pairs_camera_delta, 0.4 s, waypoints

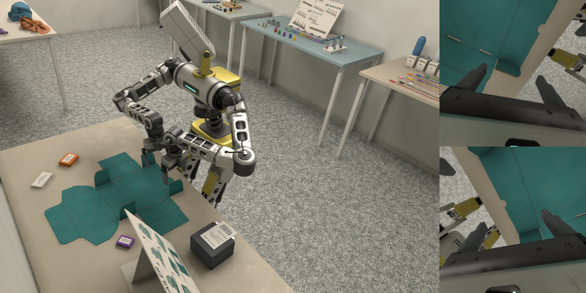R -266 61 1491, 2 80 60, -88 30 -37, 110. L -188 121 1406, -6 78 63, 62 -46 64, 100. Base. Camera 1030, 7 -81 -58

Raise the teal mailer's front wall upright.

R: position x=+4 y=+29 z=+12 rotation rx=+0.8 ry=-11.2 rz=-5.1 | L: position x=+4 y=+4 z=-2 rotation rx=-3.8 ry=+9.4 rz=+6.7 | base forward=+0 left=+0 turn_left=+0.0
